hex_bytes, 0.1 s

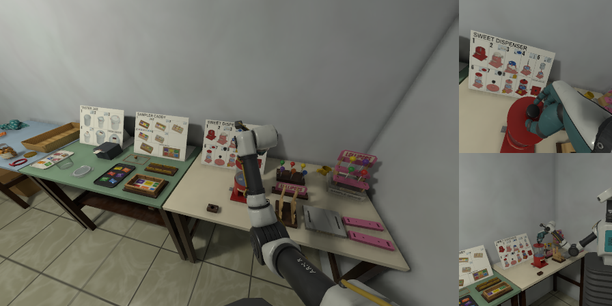R 91 425 563, -32 93 17, 47 0 88, 22, tips 15 21 124, 14 72 125, 7 44 66, -10 42 59, -22 41 53. Base. Camera 681, 0 59 81, 100 -1 0

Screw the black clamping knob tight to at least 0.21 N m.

8077FA8078876CB5A2C3B8008008008008008008007F88158008008007FE80F7EF800800800
